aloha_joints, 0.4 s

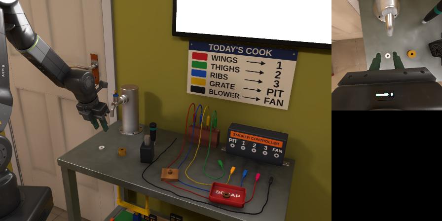R joints 25 24 113 0 20 0, 418 -235 93, 35 -16 -92, -42 -91 -1, 34. Torso joints 385. Camera -612 -515 596, 92 3 -38, 4 -100 1
[0.428, 0.419, 1.980, 0.005, 0.343, 0.005, 0.31, 0.385]

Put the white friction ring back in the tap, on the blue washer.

[0.426, 0.514, 2.024, 0.005, 0.203, 0.005, 0.31, 0.385]
